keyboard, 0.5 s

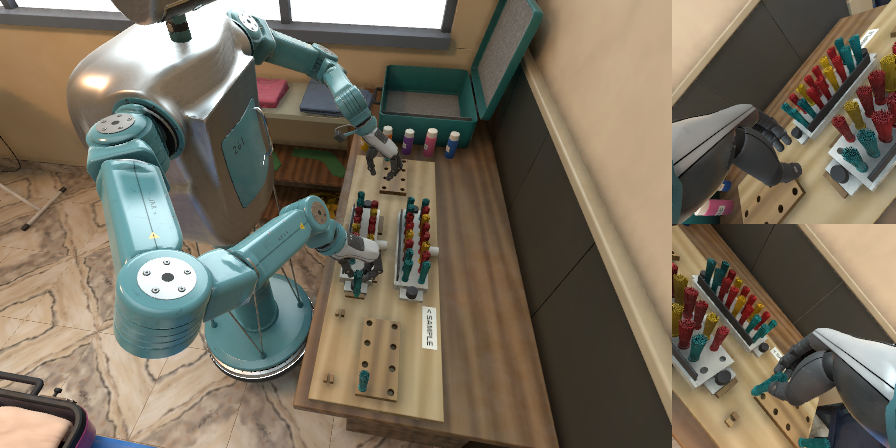R 45 647 441, 0 100 0, 100 0 5, 13, tips 16 31 124, 21 59 125, 4 59 125. L 128 672 805, 0 100 0, -93 0 36, 31, tips 15 -24 124, 22 -70 126, 4 -70 125. Base. Camera 1628, -1 74 67, 100 1 0

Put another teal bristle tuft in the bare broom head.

R> a9 f17 w89 x13 L> d28 f4 w119
